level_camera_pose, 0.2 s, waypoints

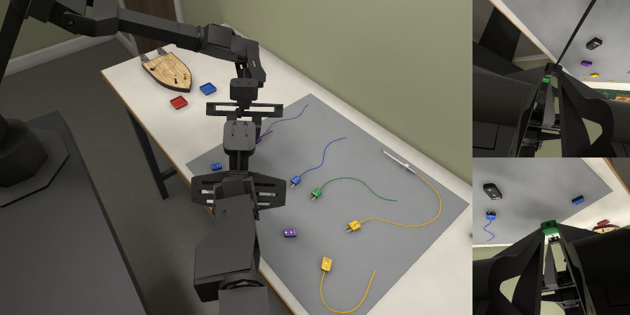R 2 473 322, 3 70 71, -100 -1 5, 15. L 9 471 384, -4 70 -71, 100 0 -5, 15. Camera 569, -1 78 63, 100 1 0
R500618331503570571400499505015 L502618346496570429600500495015

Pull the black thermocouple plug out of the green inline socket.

R501618331504570572400499506005 L502618346496570429600500495005
